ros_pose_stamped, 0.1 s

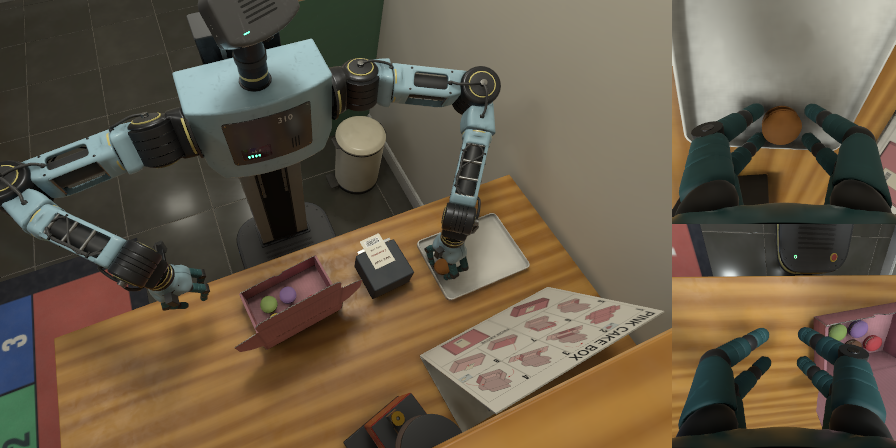R 340 -288 941, 0 14 -99, 0 99 14, 29, tips 18 -23 131, 19 23 132, -19 23 131, -19 -23 132. L 463 353 816, 17 4 -98, 96 21 17, 41, tips 19 29 131, 19 -29 131, -19 -28 131, -19 29 131. Base. Camera 701 -85 1795, -42 18 -89, 37 93 2
right_pose: {position: {x: 0.3404, y: -0.2876, z: 0.9410}, orientation: {x: 0.002, y: -0.998, z: -0.068, w: 0.001}}
right_gripper: {position: 0.0293}
right_thumb: {thumb_x: 0.0184, thumb_y: -0.0230, thumb_z: 0.1310}
right_index: {index_x: 0.0186, index_y: 0.0225, index_z: 0.1315}
right_middle: {middle_x: -0.0186, middle_y: 0.0228, middle_z: 0.1313}
right_ring: {ring_x: -0.0186, ring_y: -0.0230, ring_z: 0.1316}
left_pose: {position: {x: 0.4628, y: 0.3532, z: 0.8160}, orientation: {x: 0.623, y: 0.778, z: 0.068, w: 0.054}}
left_gripper: {position: 0.0413}
left_thumb: {thumb_x: 0.0189, thumb_y: 0.0289, thumb_z: 0.1307}
left_index: {index_x: 0.0186, index_y: -0.0286, index_z: 0.1311}
left_middle: {middle_x: -0.0186, middle_y: -0.0285, middle_z: 0.1307}
left_ring: {ring_x: -0.0186, ring_y: 0.0288, ring_z: 0.1309}
base: {forward: 0.0000, left: 0.0000, turn_left: 0.000}

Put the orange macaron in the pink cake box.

right_pose: {position: {x: 0.3403, y: -0.2877, z: 0.9410}, orientation: {x: 0.002, y: -0.998, z: -0.068, w: 0.001}}
right_gripper: {position: 0.0288}
right_index: {index_x: 0.0186, index_y: 0.0226, index_z: 0.1315}
right_middle: {middle_x: -0.0186, middle_y: 0.0227, middle_z: 0.1312}
right_ring: {ring_x: -0.0186, ring_y: -0.0231, ring_z: 0.1315}
left_pose: {position: {x: 0.4631, y: 0.3530, z: 0.8150}, orientation: {x: 0.623, y: 0.777, z: 0.069, w: 0.055}}
left_gripper: {position: 0.0395}
left_thumb: {thumb_x: 0.0189, thumb_y: 0.0270, thumb_z: 0.1308}
left_index: {index_x: 0.0186, index_y: -0.0262, index_z: 0.1311}
left_middle: {middle_x: -0.0186, middle_y: -0.0266, middle_z: 0.1307}
left_ring: {ring_x: -0.0186, ring_y: 0.0264, ring_z: 0.1309}
base: {forward: -0.0001, left: -0.0001, turn_left: 0.000}
